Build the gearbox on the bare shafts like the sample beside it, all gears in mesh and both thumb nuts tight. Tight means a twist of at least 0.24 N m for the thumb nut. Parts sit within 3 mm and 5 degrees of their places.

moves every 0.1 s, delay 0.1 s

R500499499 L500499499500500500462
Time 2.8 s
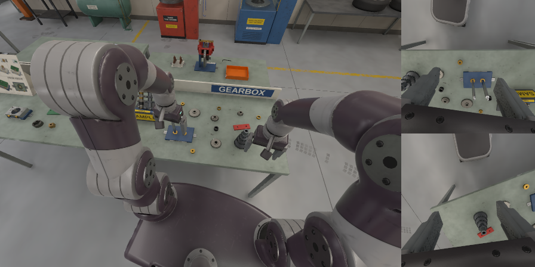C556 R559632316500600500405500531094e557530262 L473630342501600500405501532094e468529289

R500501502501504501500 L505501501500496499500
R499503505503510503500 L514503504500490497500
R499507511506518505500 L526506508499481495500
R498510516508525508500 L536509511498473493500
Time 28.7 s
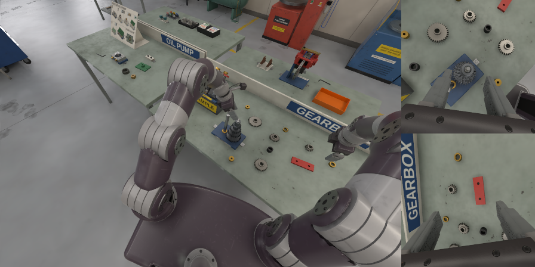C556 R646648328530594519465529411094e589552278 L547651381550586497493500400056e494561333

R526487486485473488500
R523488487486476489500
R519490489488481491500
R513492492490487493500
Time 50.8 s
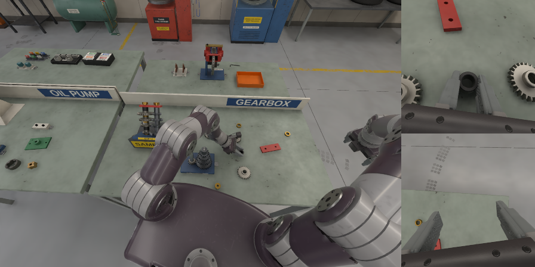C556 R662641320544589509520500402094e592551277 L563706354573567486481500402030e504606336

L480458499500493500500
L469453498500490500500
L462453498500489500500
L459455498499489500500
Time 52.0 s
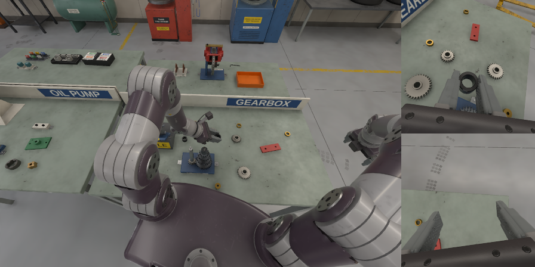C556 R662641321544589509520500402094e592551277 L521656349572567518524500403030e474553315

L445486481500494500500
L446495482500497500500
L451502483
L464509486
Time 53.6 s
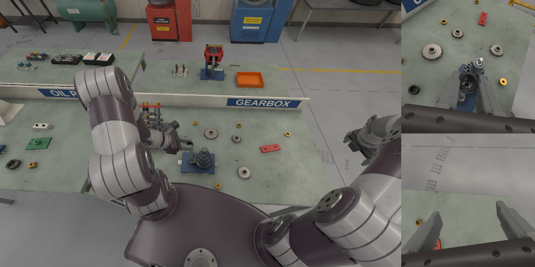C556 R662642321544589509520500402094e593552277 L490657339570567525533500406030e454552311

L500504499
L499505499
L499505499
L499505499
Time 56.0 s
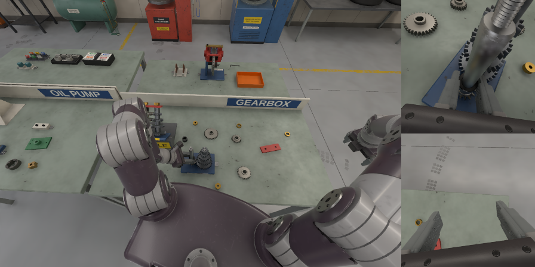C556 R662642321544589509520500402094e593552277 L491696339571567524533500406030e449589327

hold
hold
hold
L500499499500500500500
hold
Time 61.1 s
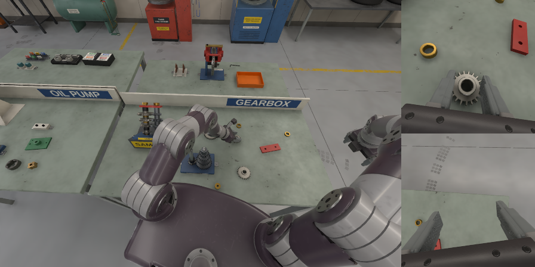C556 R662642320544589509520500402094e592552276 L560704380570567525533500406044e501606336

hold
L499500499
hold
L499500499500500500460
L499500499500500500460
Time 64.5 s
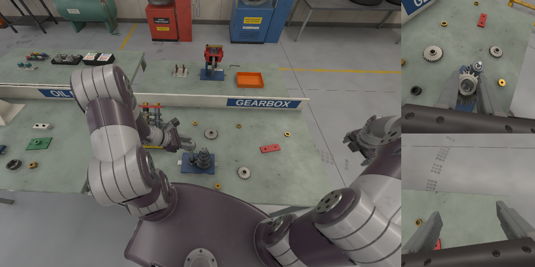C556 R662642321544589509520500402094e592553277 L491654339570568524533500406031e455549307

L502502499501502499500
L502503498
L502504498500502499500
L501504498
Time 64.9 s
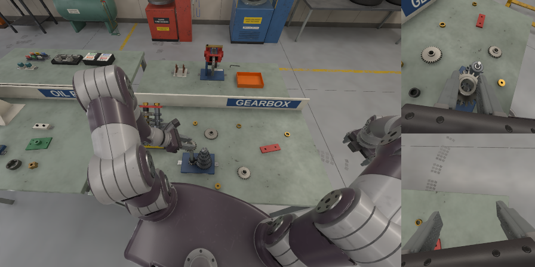C556 R662642321544589509520500402094e593553277 L491655339571567523531500405031e455550309

L500504499500501500500
L499504499
L499504499
L499504499
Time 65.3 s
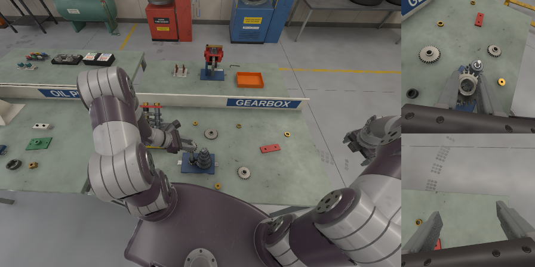C556 R662642321544589509520500402094e592553277 L492657339571566522530500404031e455552311

L499504499
L499505499
L500505499
L500504499
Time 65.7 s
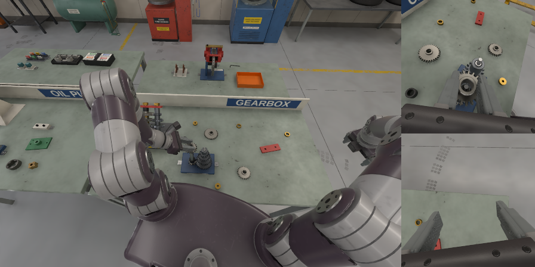C556 R662642321544589509520500402094e592553277 L492660339571567522530500405031e454554312

L499504499
L499504499
L499504499
hold
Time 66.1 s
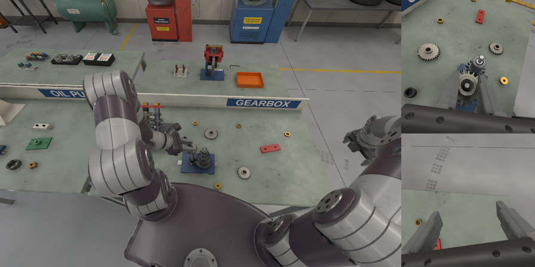C556 R662642321544589509520500402094e592553277 L492662339571566522530500405031e454556314

hold
hold
L500508499
L500519499
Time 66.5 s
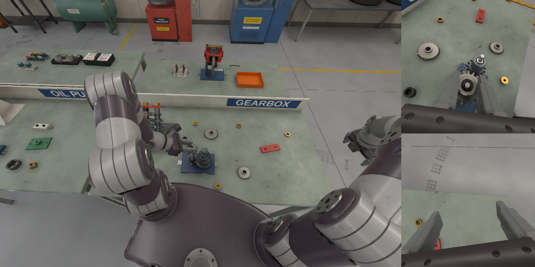C556 R662642321544589509520500402094e592553277 L492663339571567522530500405031e454557314

L500531499
L500537499
L500537498501500500500
L499532498
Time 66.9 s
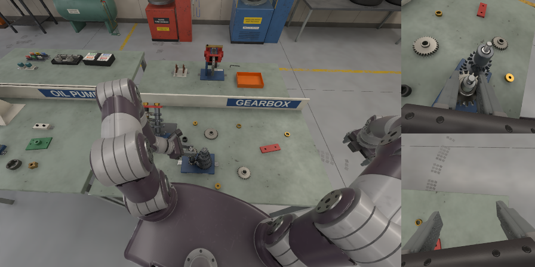C556 R662642321544589509520500402094e593553277 L492674339572566522529499404031e452568321

L499524498
L499515498
L499507499
hold
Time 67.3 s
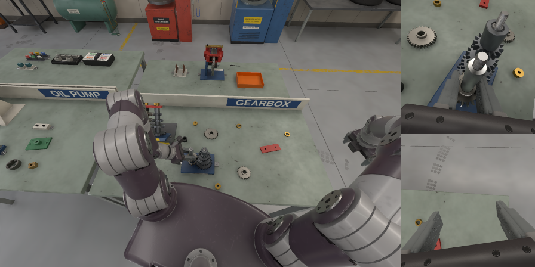C556 R662642321544589509520500402094e592553276 L492685339572566522529500404031e450578324

hold
hold
L500500498
L499502498499501500500
L499503499
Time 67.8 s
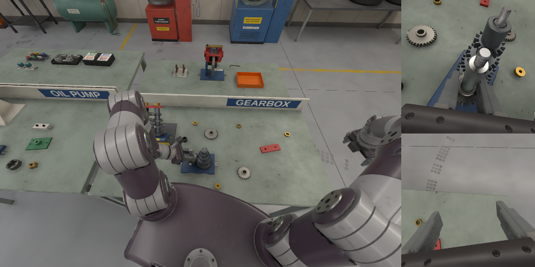C556 R662642321544589509520500402094e592553277 L492686339571566522530500404031e450579325

L499504499
L499504499
L499505499
L499505499
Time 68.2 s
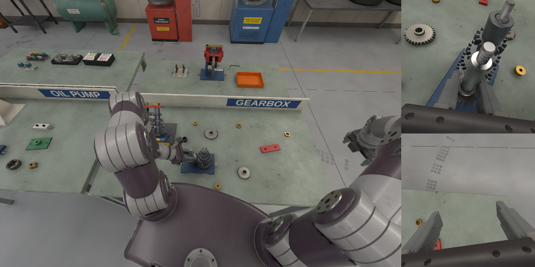C556 R662642321544589509520500402094e592553277 L492688339572566521528500404031e450581326

L499504499
L499503499
hold
L499499499500500500500
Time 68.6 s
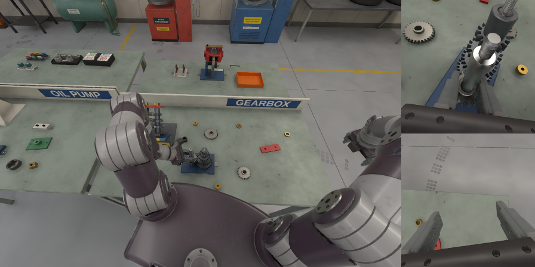C556 R662642321544589509520500402094e592553277 L492690339572566521528500404031e450583327

hold
hold
hold
hold
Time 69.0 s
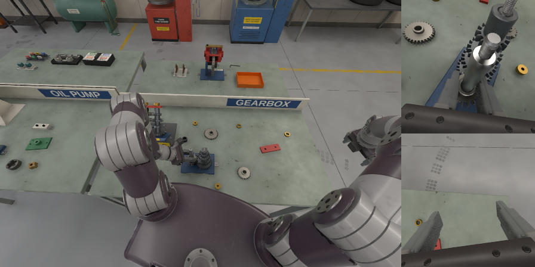C556 R662642321544589509520500402094e592553277 L492689339572566521528500404031e450583326

hold
L499499499500499500513
L500500499500499501500
hold
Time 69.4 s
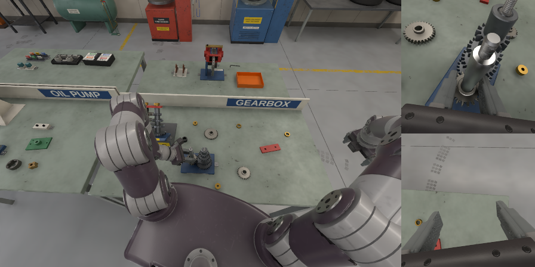C556 R662642321544589509520500402094e592553277 L492689339572566522529500404044e450583326

hold
L499499499
L494494498
L486487495
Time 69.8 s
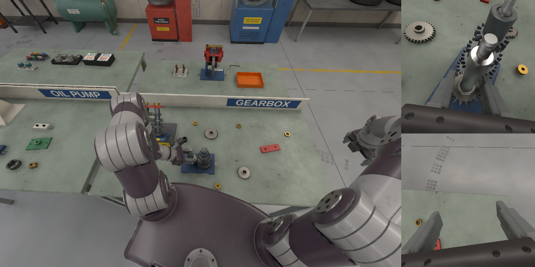C556 R662642321544589509520500402094e592553277 L492689339571567522529500404044e450582326

L478472494
L475456494500499500500
L484444498499498500500
L499439503499497500500
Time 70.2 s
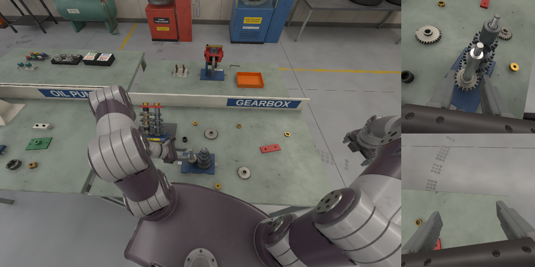C556 R662642321544589509520500402094e593553277 L483676337570567523531500405044e445571320

L519443509500497500500
L536452514500497499512
L549464517500497499500
L557475518500496499500
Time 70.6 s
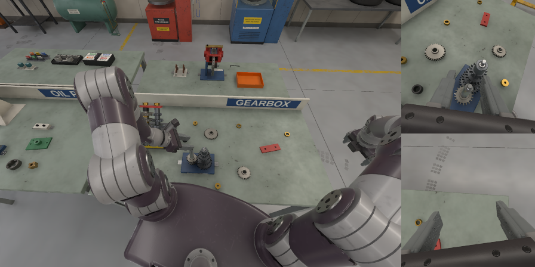C556 R662642321544589509520500402094e592553277 L492655342569568526536500407055e455551309

L561485518500496499500
L562491518500496499500
L562496518501496499500
L562499519501496499500
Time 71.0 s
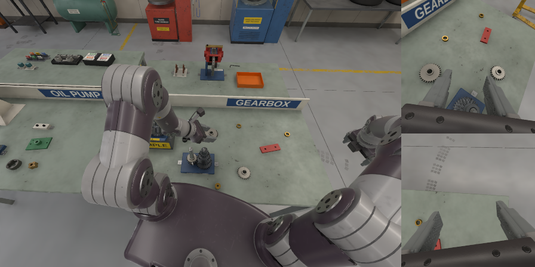C556 R662642321544589509520500402094e592553277 L517649350567568530541500409056e471547306

L560504522501496499500
L558508525501496499500
L554515529501496499500
L548521533500496499500
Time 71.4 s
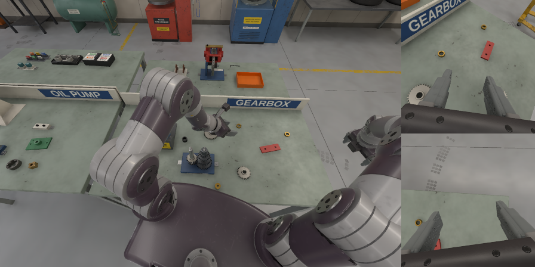C556 R662642321544589509520500402094e592553277 L542652360565568534546500411056e485552309

L540529538500496499500
L531535542501496499500
L521539544501496499500
L512543544501496500500
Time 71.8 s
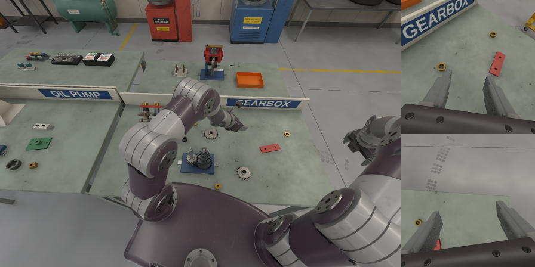C556 R662642321544589509520500402094e592553277 L557665376564568537550500414056e497567321

L507545544501496500500
L505545545501495500500
L504544541501496499500
L502542534501496499500
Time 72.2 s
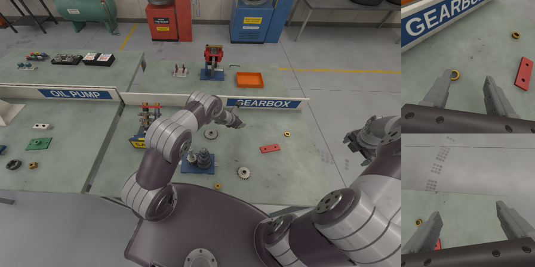C556 R662642320544589509520500402094e592552276 L561684395561568540555500416056e503588333

L501536523
L500528511
L499517503
hold
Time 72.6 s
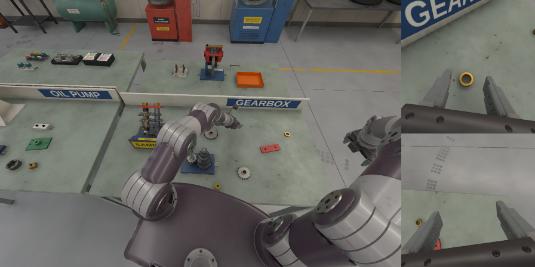C556 R662642320544589509520500402094e592552276 L562698403561568542557500418056e504606339

hold
hold
L505505503500500500488
L510512506
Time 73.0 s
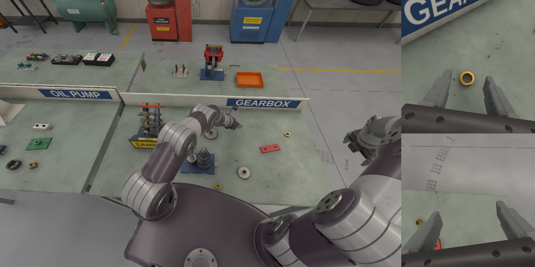C556 R662642320544589509520500402094e592552276 L562699403561567542557500418056e504608339

L512519506
L511521506501501500500
L506517503
L501510501
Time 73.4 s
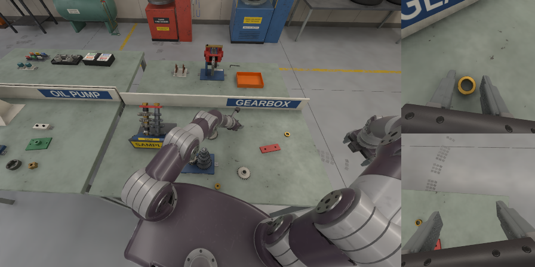C556 R662642320544589509520500402094e592552276 L567707406561567542556500417044e506619339

hold
L499500499
hold
hold
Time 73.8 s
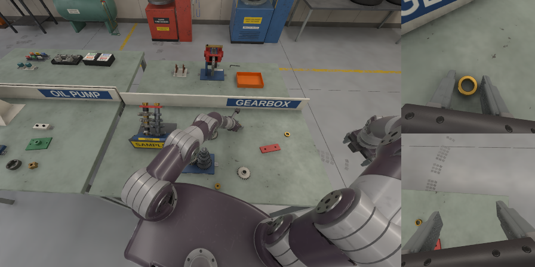C556 R662642320544589509520500402094e592552276 L568708407561567542556500417044e506623339

L499500499500500499460
L499500499500500499460
L499500499500500500460
L499500498500500500490
L499498498500500500490
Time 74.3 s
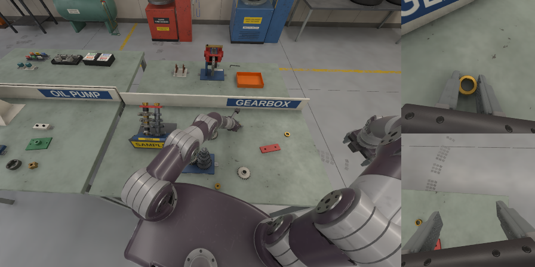C556 R662642321544589509520500402094e592552276 L568708407561567542556500417030e506623339

L499488498500500500490
L497475497
L485463488500501500500
L471459477499502500500
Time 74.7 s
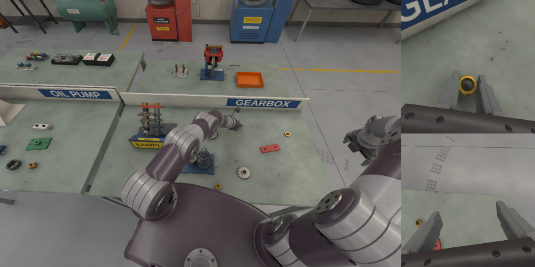C556 R662642320544589509520500402094e592552276 L567704406561567542556501417030e506618339

L462459469499504500500
L459462465499505500500
Re501502501 L459465464499506499500e476449493
L459465464499506499500
